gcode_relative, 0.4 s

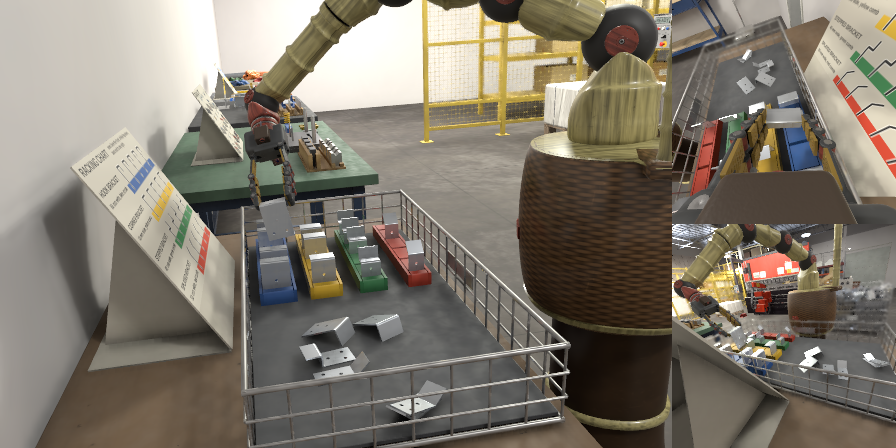R 708 124 186, -31 71 -63, 95 24 -19, 55. Base. Camera 264 1210 500, 26 -91 -31, -97 -25 -6

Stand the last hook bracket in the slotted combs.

G91 G1 X17.7 Y-13.4 Z-44.8 A2.2 B-8.5 C7.8 S45.6
